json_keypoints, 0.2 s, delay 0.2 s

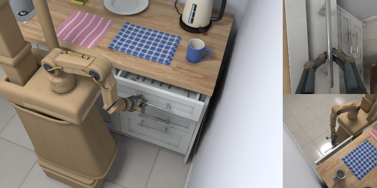R 403 134 32, 41 71 -57, 0 -63 -78, 0, tips 0 -8 123, 10 8 124, -10 6 123. Camera 647 -599 1081, -21 58 -79, 93 36 2
{"arm": {"points": [353.9, 49.1, 101.4, 402.6, 140.7, 40.2, 402.6, 128.1, 24.6], "thumb": [0.0, -7.7, 122.6], "index": [9.7, 8.0, 124.2], "middle": [-9.7, 5.6, 123.3]}}

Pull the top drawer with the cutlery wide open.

{"arm": {"points": [354.9, 48.6, 101.2, 403.6, 140.2, 40.0, 403.6, 127.6, 24.5], "thumb": [0.0, 12.8, 109.3], "index": [9.7, -9.3, 114.0], "middle": [-9.7, -8.5, 115.3]}}
